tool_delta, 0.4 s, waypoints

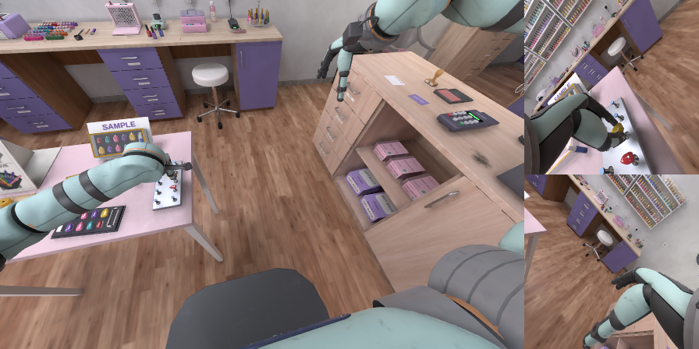R 163 205 395, 0 100 0, -23 0 97, 81, tips 13 -10 103, 18 89 104, 3 90 105. L -272 477 323, 0 100 0, 44 0 -90, 6, tips 13 -26 104, 13 -51 105, 6 -37 58. Base. Camera 528, 3 82 57, 100 -4 0

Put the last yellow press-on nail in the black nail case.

R500500500 L500500489500500500494t500496499i500503499m500500500 B500500500
